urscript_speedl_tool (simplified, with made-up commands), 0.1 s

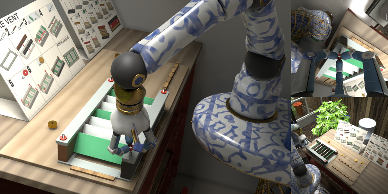R 18 599 757, 7 97 24, -96 0 28, 12, tips 0 -14 132, 11 7 132, -13 7 132. Camera 707, 5 51 86, 100 -9 0

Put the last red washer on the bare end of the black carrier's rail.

speedl(in_tool([0.002, -0.006, 0.023, 0.00, -0.04, 0.00]), a=5)
rq_move(255)
set_thumb([0.000, 0.000, 0.000])
set_index([0.000, 0.000, 0.000])
set_middle([0.000, 0.000, 0.000])
